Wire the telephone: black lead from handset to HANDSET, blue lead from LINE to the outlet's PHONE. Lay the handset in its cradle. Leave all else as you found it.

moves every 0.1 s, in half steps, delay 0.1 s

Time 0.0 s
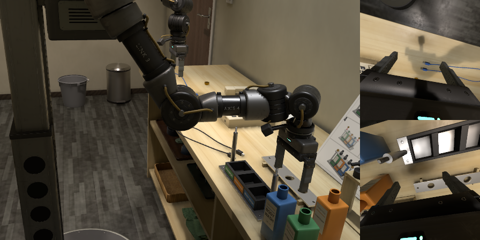C523 R583628467500600500470500595110e507582471 L504615658500600500470500595110e455521685

hold
B500500502
B499500509
B498500518
B498500527
R499498504 L497500503 B497500536
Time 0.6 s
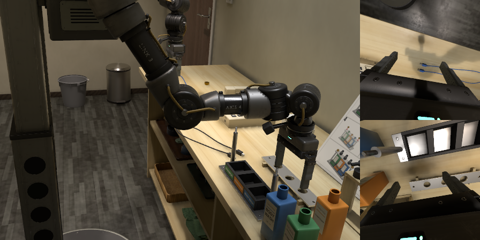C523 R585629473500600500466500594110e509582473 L499614661500600500467500594110e451521685

B496500544
B495500552
B495500558
R500498500 L496498501 B495500564
B494500570
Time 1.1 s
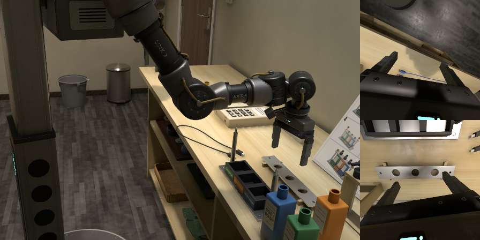C523 R591628504500600500450500586110e516582488 L471615673500600500450500586110e422521688

L498500500 B493500574
R498498500 B493499577
R498500500 B493499581
B493499582
B493499582
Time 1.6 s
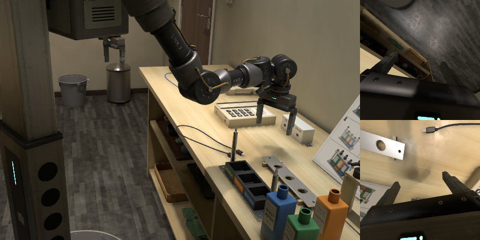C523 R589628553500600500427500568110e521582515 L425615680500600500427500568110e375521681

B493499582
B493499582
B493499579
B493499576
B494499571
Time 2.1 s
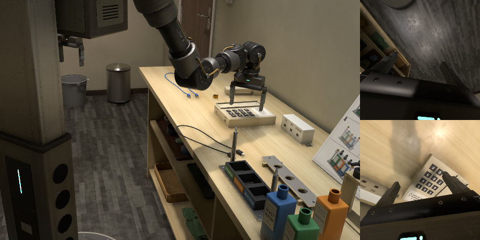C523 R571628601500600500410500543110e518582545 L377615673500600500410500543110e329521659

B494499565
R502500500 B495500560
B496500553
R501498498 B496500545
B496500539
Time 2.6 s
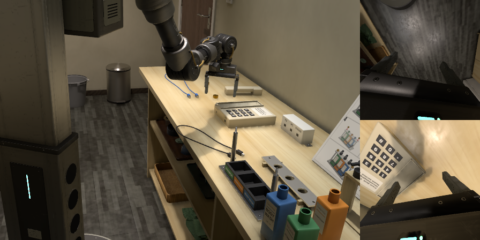C523 R549628632500600500402500522110e510582567 L344615659500600500402500522110e299521633

R501500498 L502500500 B497500530
B499500521
R504502499 L504500501 B499500512
R504502499 L505500503 B502500504
B509500496
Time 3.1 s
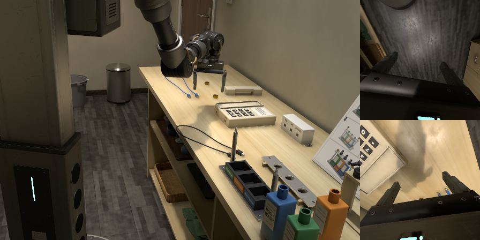C523 R539628642500600500401500513110e504582575 L332615652500600500401500513110e288521619

B521500490
B533499485
B544499480
B553499477
R503504503 B560499475
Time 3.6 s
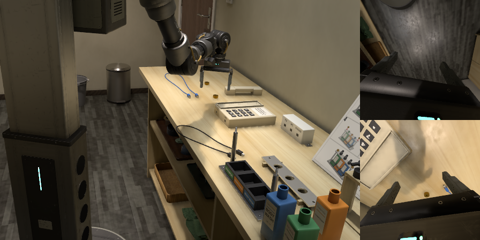C523 R548628651500600500402500519110e509582584 L342614672500600500402500519110e295521638

B563498472
L502498500 B565498471
B563498473
B560498474
L500500500 B552499477
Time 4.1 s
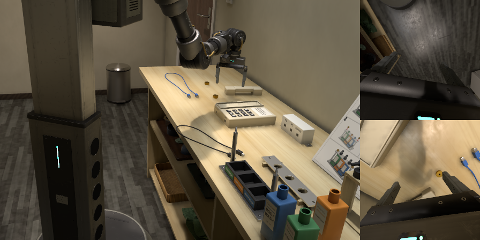C523 R568628669500600500404500529110e521582607 L365615712500600500404500529110e314521683

B545499482
R497496497 L495498495 B534499485
B522500490
B510500496
B502500492
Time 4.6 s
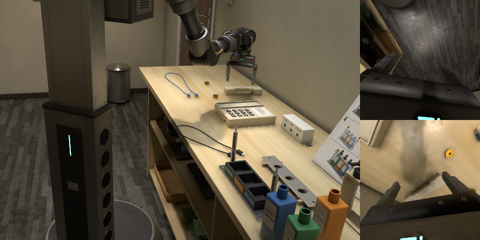C523 R579629680500600500406500534110e530582621 L379615733500600500406500534110e329521710

B499500479
R501498496 L501496498 B499500463
L508498500 B500500449
R508504498 B500500440
L506500501 B500500432
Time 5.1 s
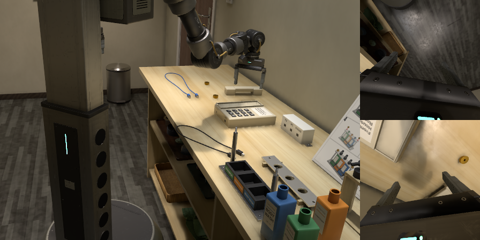C523 R588628660500600500411500545110e533582611 L396615737500600500411500545110e341521719

B500500428
R497498497 B500500428
B500500430
B500500436
B500500445
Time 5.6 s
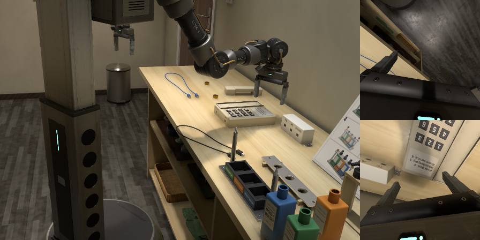C523 R602628615500600500426500567110e535582583 L437614740500600500426500567110e378521737

B500500456
L496500501 B500500470
R499498502 B499500485
R499498506 L494500501
hold
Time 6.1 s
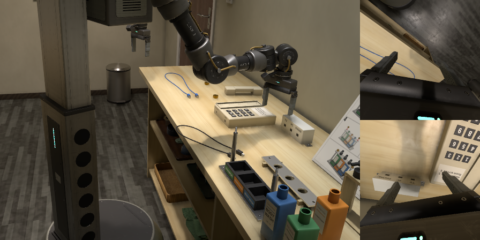C523 R604629594500600500434500575110e533582567 L454614738500600500434500575110e400521743

R499498502
hold
hold
R487502479500486500460 L520500481496502491460
R471504456500470500460 L542500459489506480460
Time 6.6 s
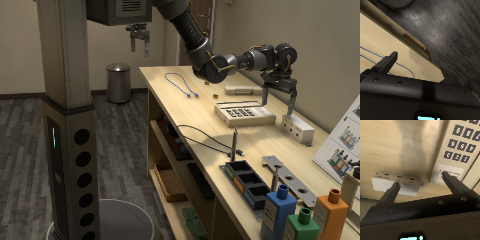C523 R603628595500600500434500575110e533582568 L454614738500600500434500575110e399521743

R450508430500452500460 L568498432482510467460
R440510412500440500500 L585496416478514460460
R433512401500432500460 L596496405475514455460
R434512397500430500470 L600496404472514453466e496536491
R432512397499428502500 L602494403472514453500
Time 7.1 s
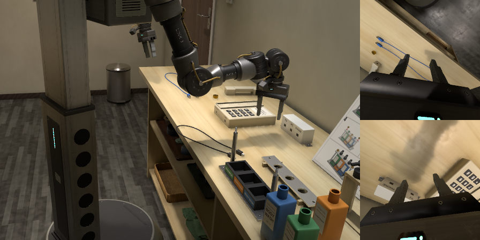C523 R591630575501600501407500537058e519590557 L473614720529594482446531578046e396526742

R430512398498428500500 L600492404472516451500
R432512399500430500500 L598492402472516451500
R430512398500430500500 L598492402472514451500
R433514401498430500500 L598490402474514453500e530566470
R439520410498432500500 L596488405474514453500e539566466
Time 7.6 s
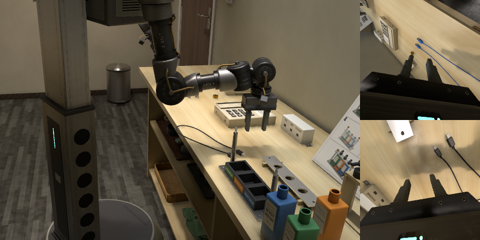C523 R574633550500600501403501477050e500596551 L497613697558570457475565572034e399539737

R452530427498446500500 L594488405474514451500e547572458
R467540448498464500500 L592490406472514451500
R480544470499482502500 L592490404472514451500
R490540486 L590488406474514453500
R499526496500498500500 L584488414477512456500
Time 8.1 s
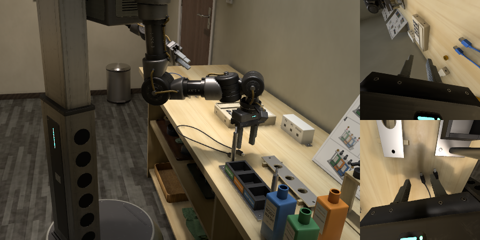C523 R564641536500600500416500446050e489597551 L520610674572531438513582556034e411557726

L570490425479510464500
L552492442483508473500
L534494461489506480500
L518496481
L507500494
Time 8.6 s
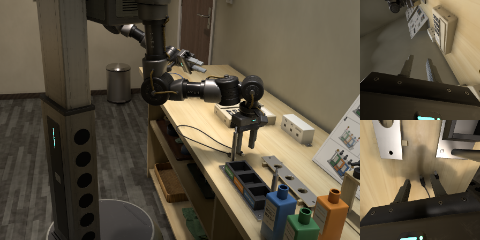C523 R564644536500600500416500445050e489597551 L534608659571504429538582543034e427569711

L502500500
hold
hold
R500512492500498500476
R503524485500496500500
R503532487
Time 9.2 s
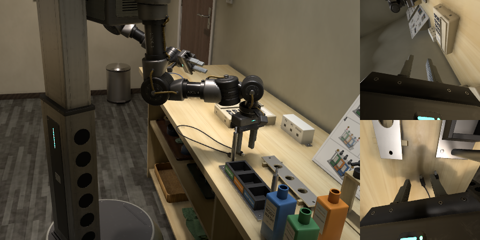C523 R564644535500600500416500445050e489597551 L535608659571503430538582543034e428569710

R502530493
R500518498
hold
hold
R500500500500500500474
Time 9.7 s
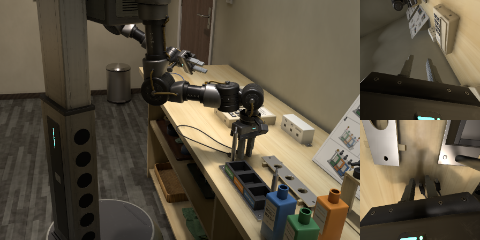C523 R565650534500600500417500444026e489597551 L535608659571503430538582543034e428569710

hold
hold
hold
hold
hold
R499474504
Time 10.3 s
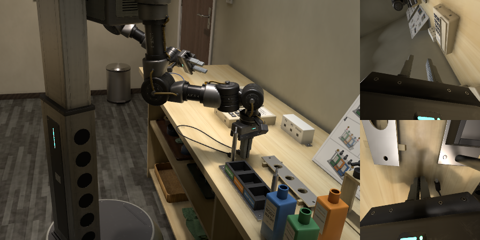C523 R565650534500600500417500444005e489597551 L535608659571503430538582543034e428569710

R499450513500498498500
R498434542502488493500e487500513
R495434573503478489500e476500526
R494444602504470485500e466500539
R495456616505466480500e461500544
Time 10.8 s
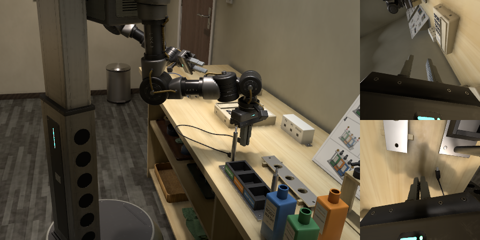C523 R564639541504600501421504438005e487597553 L535608659571504430538582543034e428569710

R495466623507466480500
R495466623507466480500
R493466623507466480500
R493466625507464480500
R493466625507466480500
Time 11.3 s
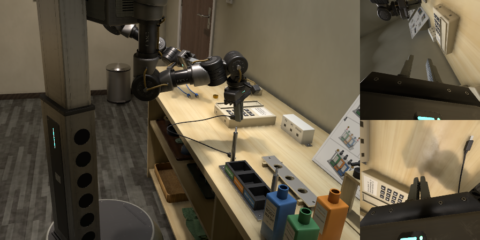C523 R563629570519598509444518419005e478597562 L535608659571503430538582543034e428569710

R495466625507464480500
R493466625507464480500
R493466625507464480500
R493464625507466480500
R493464625507466480500 L501500498
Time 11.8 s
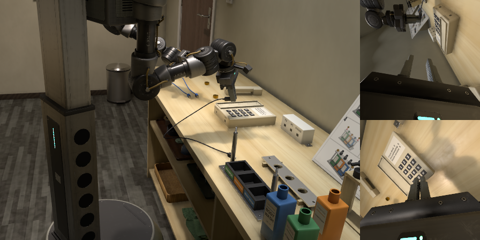C523 R561621601531593521475530408005e477597562 L535608659571503430538582543034e428569710

R492464628507464480500 L514504482
R493466625506464482500 L530506464
R493468615506468484500 L543510448
R495472600506472484500 L548512443
R496480575505478488500 L542510451500500500500
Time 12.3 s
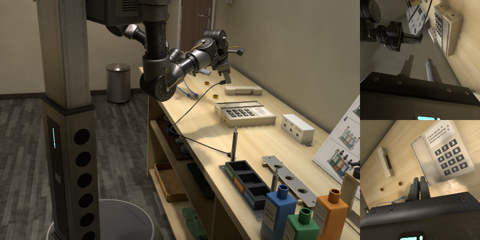C523 R559612630538586536507536407005e490597560 L540609653571503429539582543034e433571705

R496486552504484491500 L530506464
R496492528 L516502482
R500496510
R500500502
hold
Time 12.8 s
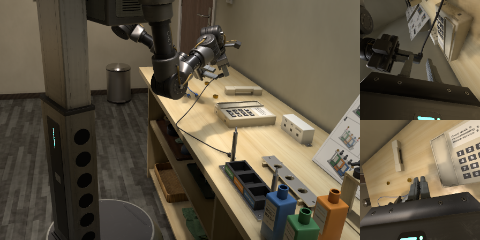C523 R558609642539582542520537409005e498596561 L546610646571503429539582542034e440572698

hold
hold
hold
L498502500
R500510500e500510500 L498512500e503506503
R500526500e500526500 L500528500e503522503
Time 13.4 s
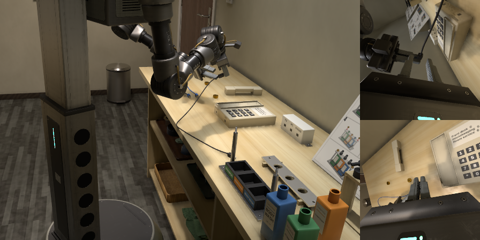C523 R558609642539582542520537409005e498596561 L546610646571503429539582542034e440572698

R500544500e501542498 L500542500e502540500
R500550500e501546498 L502548500e501548498
R500546500e498546500 L500544500e500546500
R500532500e495538505 L500532500e499536502
Le499518504
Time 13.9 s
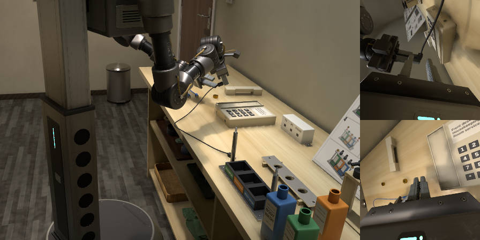C523 R558619642539582542520537409005e498605560 L546621646571503429539582542034e441581698

hold
hold
hold
hold
L511500487499500496500
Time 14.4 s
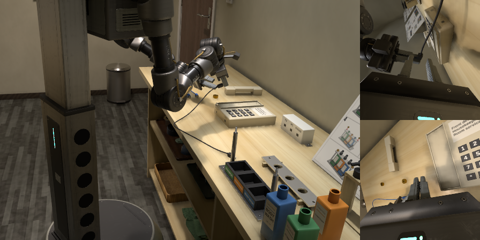C523 R558620642539582542520537409005e498607561 L546622646571503429539582542034e440583699

L523500476501502494500
L529500468500504492500
L526502473501502494500
L517502484
L505500495
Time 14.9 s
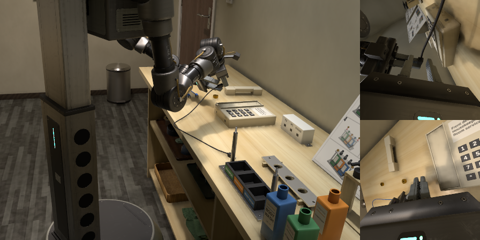C523 R558620642539582542519537409005e498607561 L552622640570500428543580542034e446583693

hold
L498498500500500500466
hold
hold
hold
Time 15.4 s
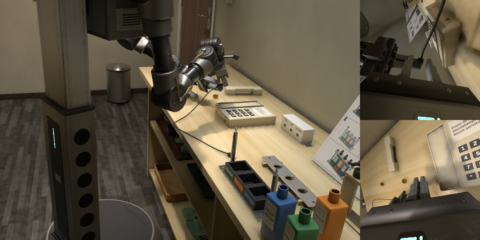C523 R558620642539582542520537409005e498607561 L552622640570500428543580542025e447583692

L500500500
hold
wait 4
L500498498
hold
hold
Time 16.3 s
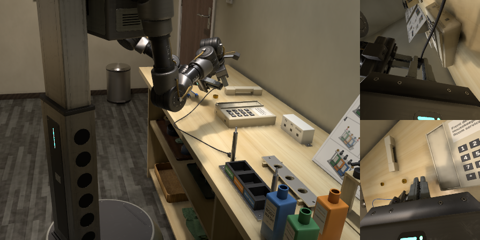C523 R558620642539582542520537409005e498607561 L552622640570500429543580542013e447583692

R500502502500500500519
L500500500
hold
R500500502
hold
R500496500
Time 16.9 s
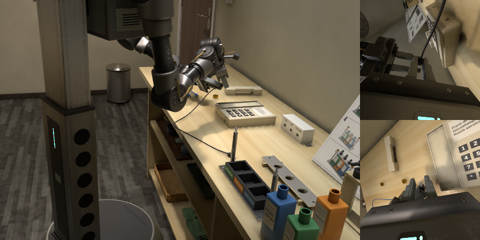C523 R558620642539582542520537409024e498607561 L552622640570500428543580542013e447583692

R498478492
R499460488500500500528
R509464510501500504500
R524480541503500505500 L499500506502500500500
R541506576504500507500 L502506526516496506500
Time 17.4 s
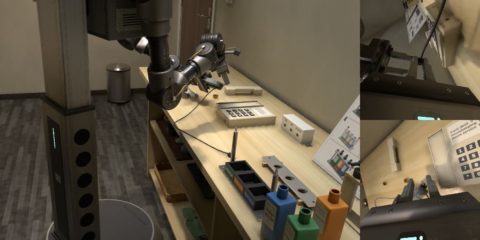C523 R558615642538582543519538409039e493607569 L552622640570500428543580542013e447583692

R550526595506502507500 L505514554530490515500
R550538605506502507500 L506522585549482523500
R548538606506500507500 L505526606560478527500
R546536606506500509500 L502524619565476530500e498428579
R549536608508500508500e556454569 L501526623567476531500e512424565
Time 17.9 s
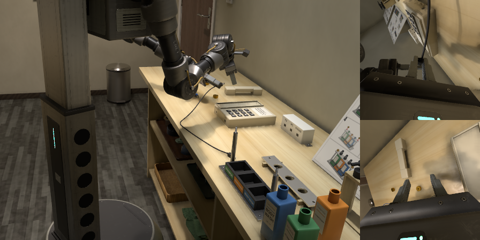C523 R569621664533583545516542411052e510601580 L553626655575529440527568567013e444576705

R549538608508500508500e553448574 L501524625568474533500e522426548
R548540606506500507500e552438578 L501524625568474533500e532434529
R545536594506502507500 L500518619563476530500e540442511
R538536579506502507500 L499514607558478527500e543450498
R522534550 L499510582544484520500
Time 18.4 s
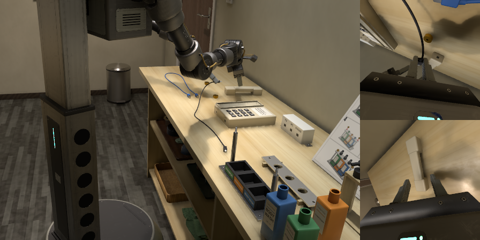C523 R581630690527583549513548413052e523587598 L553631685569570484497525597013e449559716

R512532526 L500506558532488515500
R504520509 L500504527516494508500
R500508502 L500502508507496504500
hold
hold
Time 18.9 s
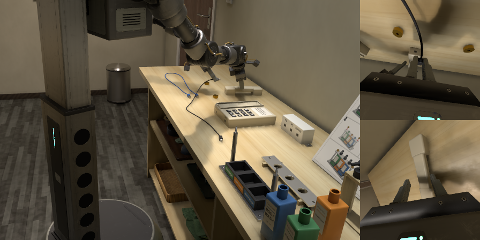C523 R584636697526582551511549414052e527578606 L553633698561579508487500599013e455554714

hold
L500500500
hold
R498508500 L499508496
R496520499 L497524488
R494530501 L497540480500502500500
R499530504 L498550476
